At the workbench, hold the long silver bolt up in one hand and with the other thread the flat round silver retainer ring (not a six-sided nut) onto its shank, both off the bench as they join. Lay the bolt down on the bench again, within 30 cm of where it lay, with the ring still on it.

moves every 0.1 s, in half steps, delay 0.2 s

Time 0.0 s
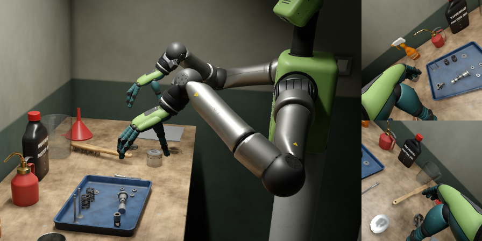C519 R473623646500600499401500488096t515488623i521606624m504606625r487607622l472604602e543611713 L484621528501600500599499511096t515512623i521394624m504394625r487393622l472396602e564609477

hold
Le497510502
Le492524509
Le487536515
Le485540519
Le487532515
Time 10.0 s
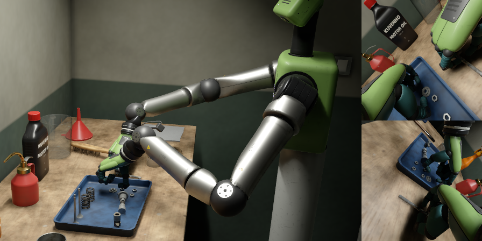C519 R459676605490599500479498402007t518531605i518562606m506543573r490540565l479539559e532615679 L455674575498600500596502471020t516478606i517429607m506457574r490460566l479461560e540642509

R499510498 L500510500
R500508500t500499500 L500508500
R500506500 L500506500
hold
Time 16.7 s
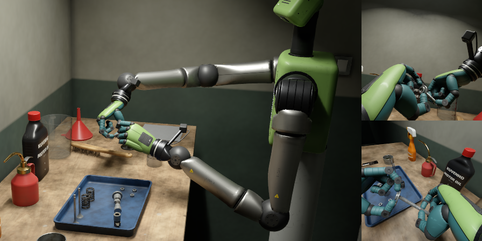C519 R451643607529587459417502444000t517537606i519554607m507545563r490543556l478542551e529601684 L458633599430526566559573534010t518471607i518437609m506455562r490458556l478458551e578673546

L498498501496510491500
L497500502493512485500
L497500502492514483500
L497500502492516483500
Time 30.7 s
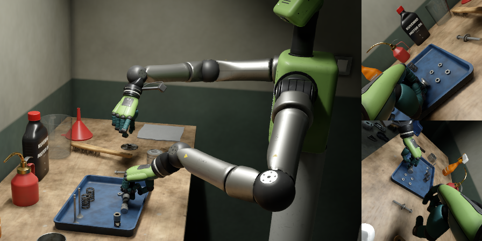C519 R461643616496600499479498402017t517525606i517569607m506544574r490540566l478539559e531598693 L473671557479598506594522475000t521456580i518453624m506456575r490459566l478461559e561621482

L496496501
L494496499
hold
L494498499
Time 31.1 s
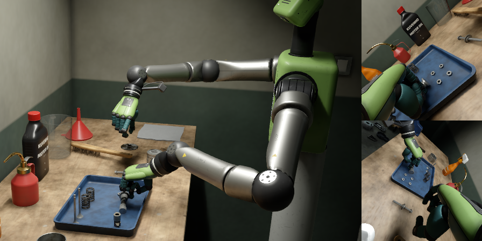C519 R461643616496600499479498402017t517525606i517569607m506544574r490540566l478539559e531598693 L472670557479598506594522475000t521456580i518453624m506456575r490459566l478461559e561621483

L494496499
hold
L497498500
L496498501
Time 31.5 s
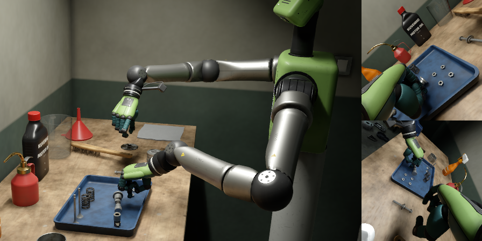C519 R461643616496600499479498402017t517525606i517569607m506544574r490540566l478539559e531598693 L471669557479598506594522475000t521456580i518453624m506456575r490459566l478461559e560621483

hold
hold
hold
hold
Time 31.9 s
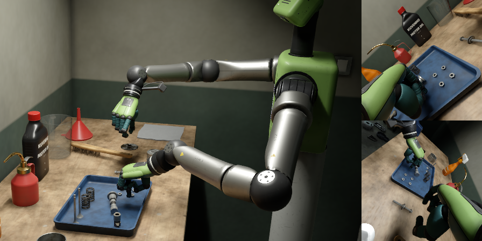C519 R461643616496600499479498402017t517525606i517569607m506544574r490540566l478539559e531598693 L471669557479598506594522475000t521456580i518453624m506456575r490459566l478461559e560622483

hold
hold
hold
hold
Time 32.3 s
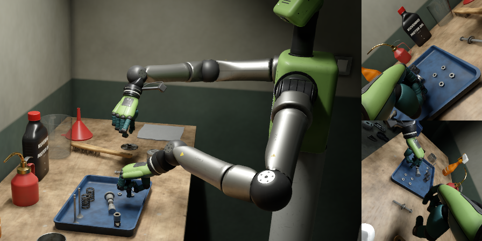C519 R461643616496600499479498402017t517525606i517569607m506544574r490540566l478539559e531598693 L471669557479598506594522475000t521456580i518453624m506456575r490459566l478461559e560622483

L497488500
L494474499
L488466497499500496500
L480466497498500491500
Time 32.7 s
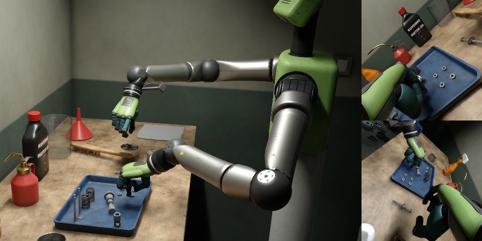C519 R461643616496600499479498402017t517525606i517569607m506544574r490540566l478539559e531598693 L470665557479598506594522475000t521456580i518453624m506456575r490459566l478461559e559621483

L472470496497500490500
L466474496497500490500
L462480496498500491500
L461488495498500491500
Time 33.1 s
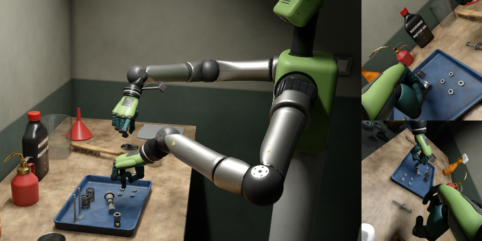C519 R461643616496600499479498402017t517525606i517569607m506544574r490540566l478539559e531598693 L464659556486599504596514475000t521456580i518453624m506456575r490459566l478461559e553620485

L458498494497500490500
L460506493497500490500
L464514495497500490500
L469524496498500491500
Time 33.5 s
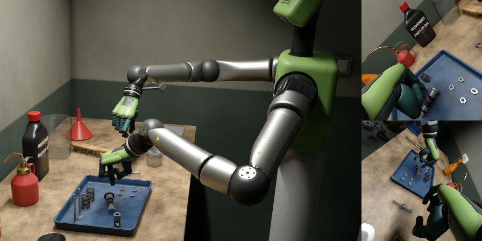C519 R461644616496600499479498402017t517525606i517569607m506544574r490540566l478539559e531598693 L455659555494600502597506475000t521456580i518453624m506456575r490459566l478461559e546623490

L475532497497500492500
L480538497497500492500
L489536499
L496532498
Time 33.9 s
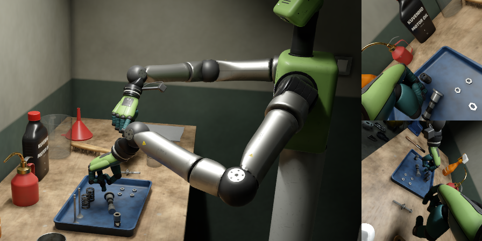C519 R461643616496600499479498402017t517525606i517569607m506544574r490540566l478539559e531598693 L451665554500600500597500475000t521456580i518453624m506456575r490459566l478461559e541627495

L499526498
L500518500
L503508500
L506502501
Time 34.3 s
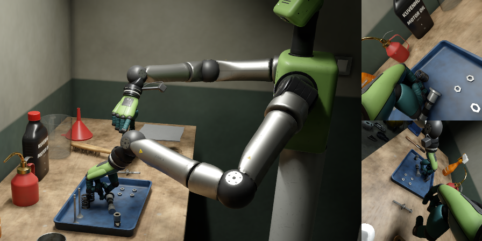C519 R461643616496600499479498402017t517525606i517569607m506544574r490540566l478539559e531598693 L450671554500600500597500475000t521456580i518453624m506456575r490459566l478461559e542629496

L506498501
L506498501
L506498501
L506498501
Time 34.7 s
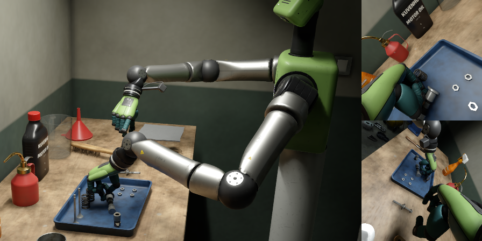C519 R461644616496600499479498402017t517525606i517569607m506544574r490540566l478539559e531598693 L451671554500600500597500475000t521456580i518453624m506456575r490459566l478461559e542629496

L504496502
L504496502
L506496501
L506496501
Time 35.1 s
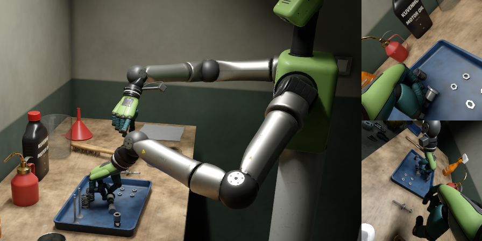C519 R461644616496600499479498402017t517525606i517569607m506544574r490540566l478539559e531598693 L453670554500600500597500475000t521456580i518453624m506456575r490459566l478461559e543628495

L507496502
L507496502
L506496501
L507496500
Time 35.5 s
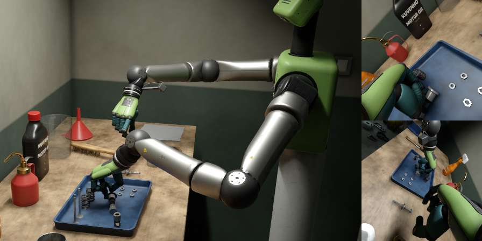C519 R461643616496600499479498402017t517525606i517569607m506544574r490540566l478539559e531598693 L454669555500600500597500475000t521456580i518453624m506456575r490459566l478461559e543628494

L508496501
L508496501
L507498502
L506498501
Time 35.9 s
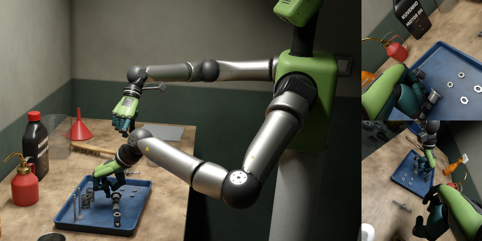C519 R461643616496600499479498402017t517525606i517569607m506544574r490540566l478539559e531598693 L456669555500600500597500475000t521456580i518453624m506456575r490459566l478461559e544627493

L507496502
L507496502
hold
L502500499
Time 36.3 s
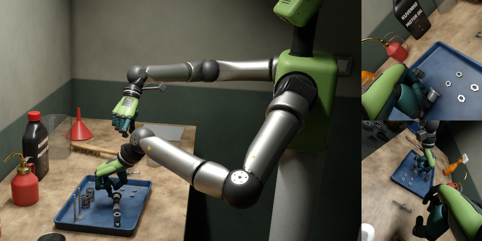C519 R461643616496600499479498402017t517525606i517569607m506544574r490540566l478539559e531598693 L457668555500600500597500475000t521456580i518453624m506456575r490459566l478461559e545627493

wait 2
L496506501
L493512500
L494516502
L498514501
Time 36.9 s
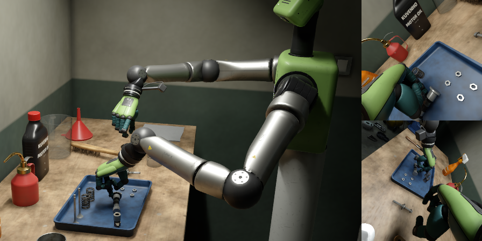C519 R461643616496600499479498402017t517525606i517569607m506544574r490540566l478539559e531598693 L457669555500600500597500475000t521456580i518453624m506456575r490459566l478461559e545627493

L503510500
L504504499
hold
L503498500
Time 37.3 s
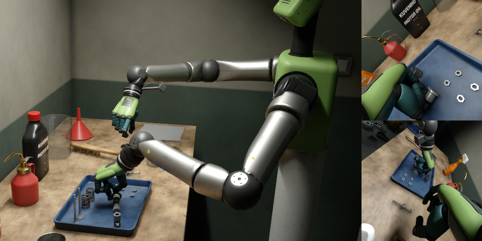C519 R461643616496600499479498402017t517525606i517569607m506544574r490540566l478539559e531598693 L457671555500600500597500475000t521456580i518453624m506456575r490459566l478461559e545628493

L506498501
L506498501
L504498502
L504496502
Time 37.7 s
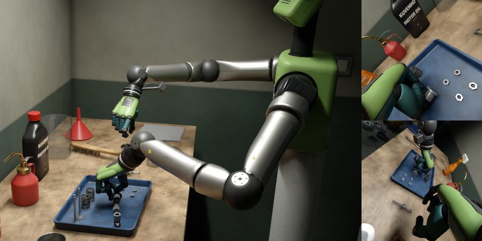C519 R461643616496600499479498402017t517525606i517569607m506544574r490540566l478539559e531598693 L457671555500600500597500475000t521456580i518453624m506456575r490459566l478461559e546628493

L506496501
hold
L503498500
L503496500
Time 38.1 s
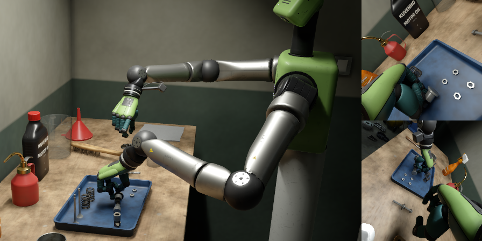C519 R461643616496600499479498402017t517525606i517569607m506544574r490540566l478539559e531598693 L458670556500600500597500475000t521456580i518453624m506456575r490459566l478461559e546627492

L506496501
L506496501
L506498501
L504498499
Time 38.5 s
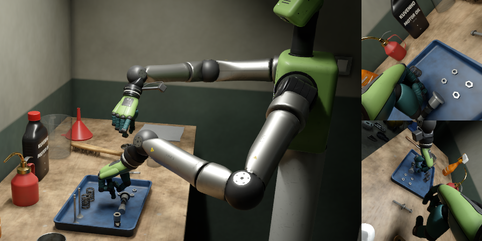C519 R461643616496600499479498402017t517525606i517569607m506544574r490540566l478539559e531598693 L459670556500600500597500475000t521456580i518453624m506456575r490459566l478461559e546627492

L504498499
L506498501
L506498501
L504498502
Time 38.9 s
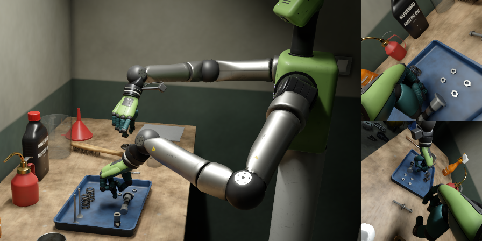C519 R461643616496600499479498402017t517525606i517569607m506544574r490540566l478539559e531598693 L460669556500600500597500475000t521456580i518453624m506456575r490459566l478461559e547626491

hold
L501500502
hold
hold
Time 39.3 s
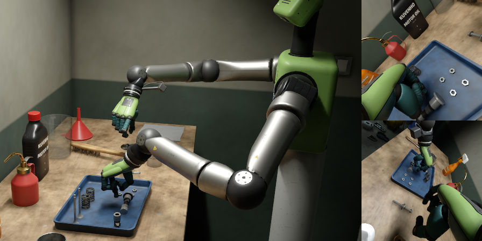C519 R461643616496600499479498402017t517525606i517569607m506544574r490540566l478539559e531598693 L461669556500600500597500475000t521456580i518453624m506456575r490459566l478461559e547626491

L502488499500492500500
L504474499500486500500
L508468501500482500500
L516468501500482500500
L524472502500482500500
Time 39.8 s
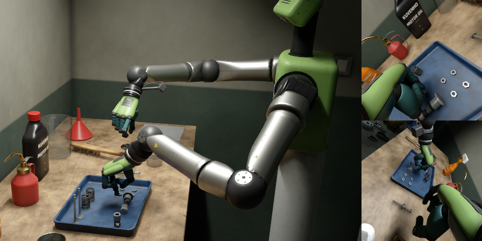C519 R461643616496600499479498402017t517525606i517569607m506544574r490540566l478539559e531598693 L462665556500600500598500481000t521456580i518453624m506456575r490459566l478461559e546626491

L531480501500484500500
L530490502500484500500
L524500502500484500500
L513502500500490500500
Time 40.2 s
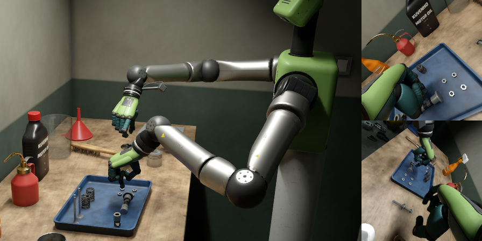C519 R461643616496600499479498402017t517525606i517569607m506544574r490540566l478539559e531598693 L467660556500600500600500494000t521456580i518453624m506456575r490459566l478461559e548625490

L504500499
hold
hold
hold
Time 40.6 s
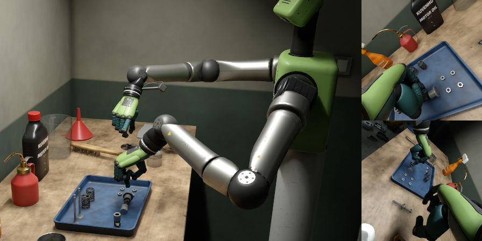C519 R461644616496600499479498402017t517525606i517569607m506544574r490540566l478539559e531598693 L470660556500600500600500500000t521456581i518453624m506456575r490459566l478461559e548626490

Lt499500508i498490503
Lt498508529i497471505
Lt495532542i497453502
Lt495549535i499454498l501500500
Lt496548516i500467495
Li501484496
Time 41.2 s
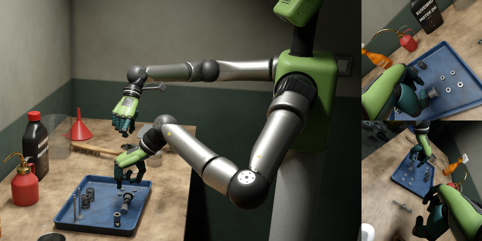C519 R461643616496600499479498402017t517525606i517569607m506544574r490540566l478539559e531598693 L470660556500600500600500500046t516492625i515405627m506456575r490459566l478461559e548626490

Lt499513497
hold
hold
Lt500501500
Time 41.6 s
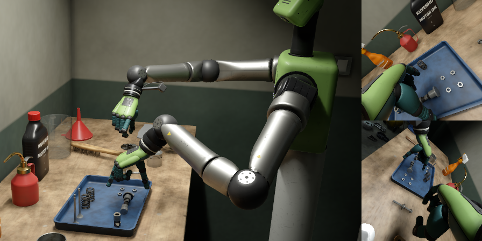C519 R461643616496600499479498402017t517525606i517569607m506544574r490540566l478539559e531598693 L470660556500600500600500500071t515512623i515395624m506456575r490459566l478461559e548626490

hold
hold
Lt500492502i500503501
Lt500488502i499508502
